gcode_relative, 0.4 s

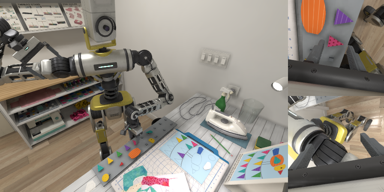R 127 -242 1264, -8 55 -83, 48 -71 -52, 110. L 268 90 807, 0 0 -100, -90 -44 0, 54. Base. Camera 832 -7 1489, -81 24 -54, 29 96 -2

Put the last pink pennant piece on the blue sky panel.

T2 G91 G1 X0.0 Y0.2 Z-17.1
